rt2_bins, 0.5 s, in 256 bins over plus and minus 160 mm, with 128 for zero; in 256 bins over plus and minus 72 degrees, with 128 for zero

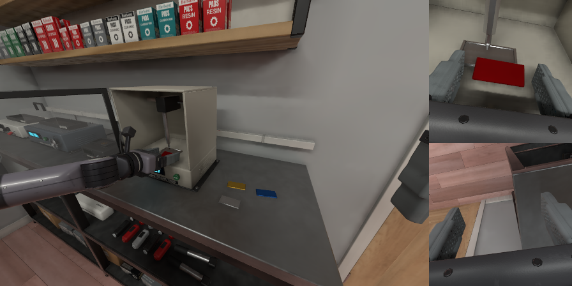R 320 -158 227, 0 0 -100, 0 100 0, 94. L 497 375 98, 97 -2 -25, -2 -100 0, 84. Camera 144 36 342, 84 35 -40, 39 -92 0

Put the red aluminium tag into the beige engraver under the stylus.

0 128 128 128 128 128 128 0 128 128 128 128 128 128 57
